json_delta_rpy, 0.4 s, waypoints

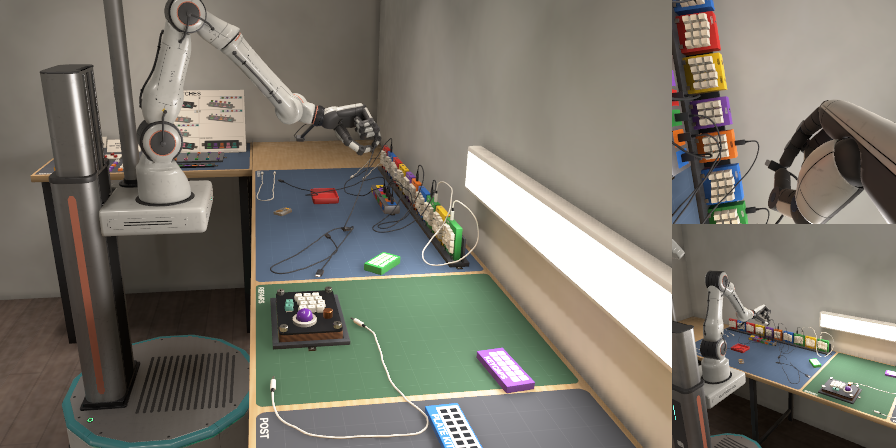R 708 76 223, 63 -48 -61, 76 53 37, 0, tips 25 52 155, 27 78 156, 10 64 89, -14 61 79, -31 59 72. Base. Camera 352 -1754 659, 12 93 -35, 99 -12 1

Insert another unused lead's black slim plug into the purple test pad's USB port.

{"arm": {"position": {"x": 25.9, "y": 33.9, "z": -16.0}, "rotation": {"roll": -15.8, "pitch": -0.8, "yaw": 6.5}, "thumb": {"thumb_x": 1.9, "thumb_y": 16.4, "thumb_z": -9.4}, "index": {"index_x": 2.1, "index_y": -11.5, "index_z": -5.5}, "middle": {"middle_x": 0.0, "middle_y": 0.0, "middle_z": -0.7}, "ring": {"ring_x": -0.5, "ring_y": 0.7, "ring_z": -0.9}, "little": {"little_x": 0.2, "little_y": 0.4, "little_z": 0.0}}, "base": {"forward": 0.0, "left": -0.1, "turn_left": 0.0}}
